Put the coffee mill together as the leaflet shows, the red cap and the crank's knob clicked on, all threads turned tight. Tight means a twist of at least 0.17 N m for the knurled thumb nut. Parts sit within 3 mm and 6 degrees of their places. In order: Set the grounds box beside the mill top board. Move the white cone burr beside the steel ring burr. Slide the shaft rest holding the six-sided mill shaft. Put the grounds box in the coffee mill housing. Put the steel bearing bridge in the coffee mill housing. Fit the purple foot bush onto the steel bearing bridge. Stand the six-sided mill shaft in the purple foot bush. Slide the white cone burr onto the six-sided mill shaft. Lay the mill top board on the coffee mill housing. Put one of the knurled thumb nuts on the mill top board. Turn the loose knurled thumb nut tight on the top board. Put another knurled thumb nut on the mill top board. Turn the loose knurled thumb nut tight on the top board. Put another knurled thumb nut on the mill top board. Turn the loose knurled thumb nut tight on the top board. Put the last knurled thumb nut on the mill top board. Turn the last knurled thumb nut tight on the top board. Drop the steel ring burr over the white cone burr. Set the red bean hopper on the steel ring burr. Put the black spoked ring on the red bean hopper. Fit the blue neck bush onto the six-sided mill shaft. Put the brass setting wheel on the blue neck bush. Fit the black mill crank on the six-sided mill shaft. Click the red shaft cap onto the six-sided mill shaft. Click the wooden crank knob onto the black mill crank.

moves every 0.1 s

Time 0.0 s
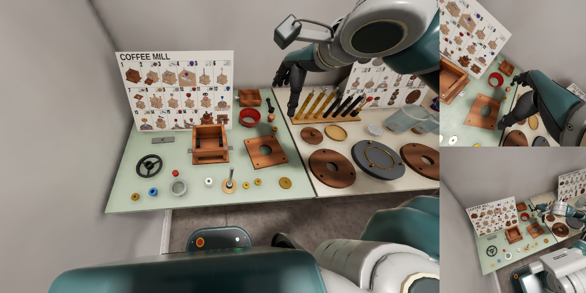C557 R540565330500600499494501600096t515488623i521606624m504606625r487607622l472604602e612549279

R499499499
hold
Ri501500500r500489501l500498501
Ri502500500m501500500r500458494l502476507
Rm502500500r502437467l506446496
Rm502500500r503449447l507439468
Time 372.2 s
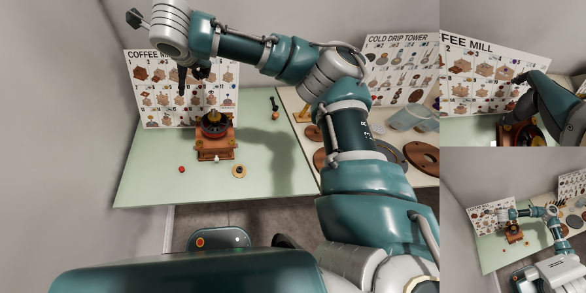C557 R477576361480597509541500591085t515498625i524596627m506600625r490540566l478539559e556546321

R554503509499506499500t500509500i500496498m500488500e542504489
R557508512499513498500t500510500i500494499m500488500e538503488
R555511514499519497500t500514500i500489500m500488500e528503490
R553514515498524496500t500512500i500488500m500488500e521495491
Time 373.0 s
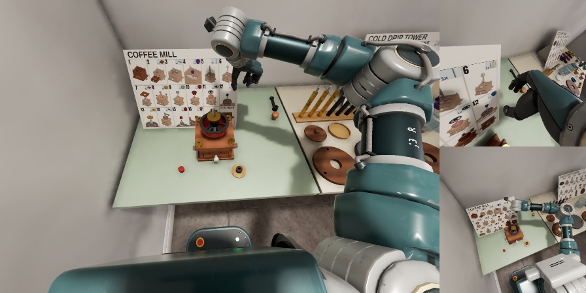C557 R521586374492599512584500555040t515519625i524573625m506575626r490540566l478539559e576541313

R550524519495532497500t501514497i499494499m500491498r500500499l500500499e495493501
R549526519495532498500t500501500i500498500m500498500r499500500l501500500e491497504
R548527518496531498500t500511498i500494499m500494499r500500499
R548529517496529499500t499495501i500502501m500502501r500500501l500500501
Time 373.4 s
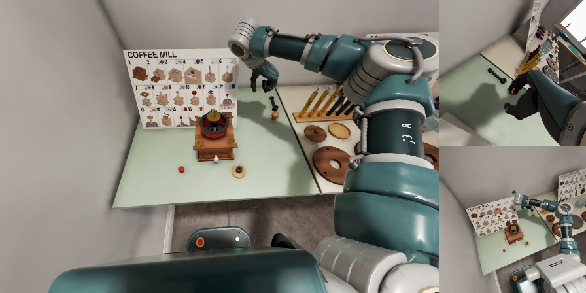C557 R543597381499600507599500512029t515525624i524570625m506570625r490540565l479539559e573541314

R547532516496528499500i500502500
R545535515497526500500
R541537512497523500500
R533534507498518500500
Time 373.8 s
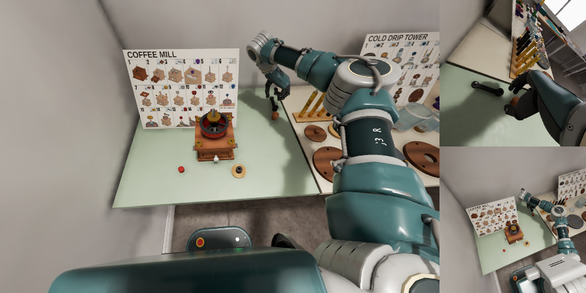C557 R561612387500600501597500475034t515522624i524572625m506571625r490540566l478539560e568552317

R522528503499512500500
R511517500500506500500
R503509499
hold
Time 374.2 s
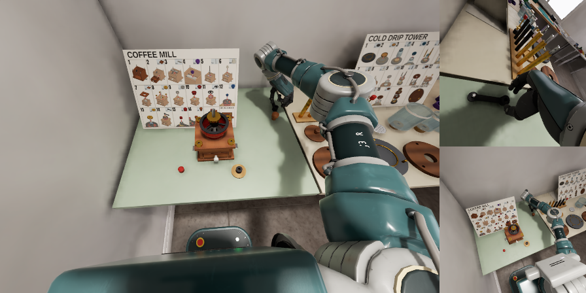C557 R568620388500600499593500464035t515522624i524572625m506571625r490540566l478539560e565557318

hold
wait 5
R499499498
hold
R500499498
